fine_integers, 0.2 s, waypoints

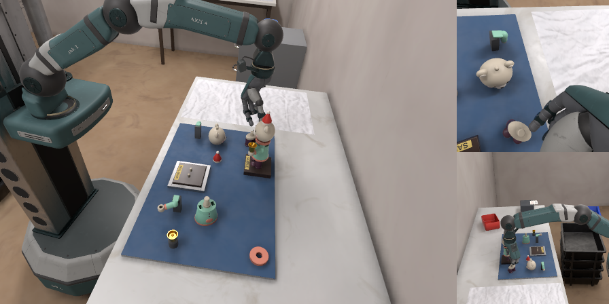R 693 62 97, 37 -47 -80, -50 62 -60, 29, tips 15 17 124, 15 77 125, 6 44 74. Camera 733 -616 554, -12 74 -66, 97 23 7
69338,6217,9678,-9240,26410,-8830,2879,1497,1675,12428,1543,7743,12523,621,4365,7426

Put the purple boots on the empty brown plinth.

68749,6531,7667,-9349,26350,-8812,2951,1478,1667,12426,1536,7764,12525,599,4367,7479
